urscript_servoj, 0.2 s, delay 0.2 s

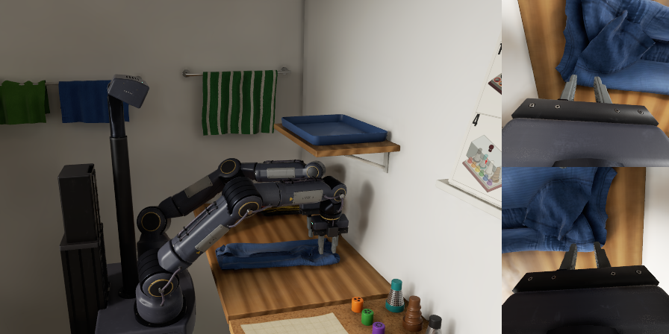R joints -5 45 10 56 -18 80 -69, 608 -142 53, 3 17 -98, 99 -10 2, 32. L joints -12 63 35 36 -40 92 -63, 623 -5 49, -1 -17 -98, -100 8 -1, 33. Torso joints 360. Base. Camera 62 -1448 729, 21 94 -27, 98 -22 -1
servoj([-0.0805, 0.7863, 0.1795, 0.9714, -0.3106, 1.4008, -1.2119]) # right
rq_move(181) # right
servoj([-0.2067, 1.1057, 0.6128, 0.6293, -0.6897, 1.5978, -1.0914]) # left
rq_move(179) # left
set_torso([0.360])
set_base([0.000, 0.000, 0.0000])

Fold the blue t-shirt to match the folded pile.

servoj([-0.0615, 0.8076, 0.1766, 1.0071, -0.3096, 1.3535, -1.2160]) # right
servoj([-0.1893, 1.1372, 0.6061, 0.6450, -0.6908, 1.5646, -1.1186]) # left
